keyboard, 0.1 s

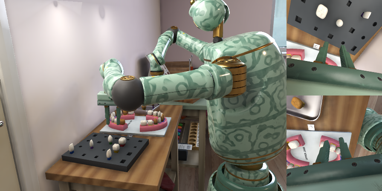R 58 335 1136, 0 100 0, 100 0 2, 26. L -139 338 888, -6 100 1, -100 -6 7, 30. Base. Camera 432, -1 26 97, 100 5 0

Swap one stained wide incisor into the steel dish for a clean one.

R> d2 s13 e1 L> a17 f2 s15 e2
